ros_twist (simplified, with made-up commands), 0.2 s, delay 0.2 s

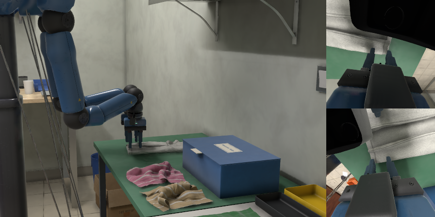R 410 -13 844, 1 5 -100, 98 -18 0, 34. L 421 102 841, -1 -5 -100, -99 15 0, 34. Base. Camera -39 -1748 1334, 31 93 -18, 95 -32 0

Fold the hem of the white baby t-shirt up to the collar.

right_twist: {linear: {x: 0.000, y: 0.000, z: 0.000}, angular: {x: 0.00, y: 0.00, z: 0.00}}
right_gripper: {position: 0.034}
left_twist: {linear: {x: 0.001, y: 0.000, z: -0.002}, angular: {x: 0.00, y: 0.00, z: 0.00}}
left_gripper: {position: 0.034}
cmd_vel: {linear: {x: 0.000, y: 0.000}, angular: {z: 0.00}}
